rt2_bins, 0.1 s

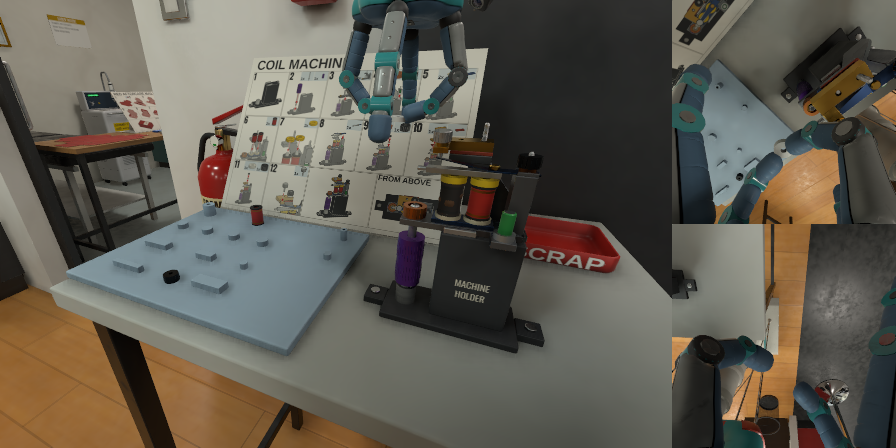R 403 -251 252, 0 0 -100, -69 -73 0, 27, tips 0 -20 111, 94 0 110, 0 20 111, -94 0 110. L 454 92 185, -1 -1 -100, 4 -100 1, 9, tips 0 11 111, 76 0 122, 0 -11 110, -76 0 121. Base. Head 22 24. Camera 162 35 212, 85 34 -41, 37 -93 0

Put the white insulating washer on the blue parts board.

0 128 128 128 128 128 128 201 128 128 128 128 128 128 128 128 128 128 128 128 127 144 114 128 128 133 255 128 128 128 128 128 128 128 128 128 128 128 128 128 128 128 128 128
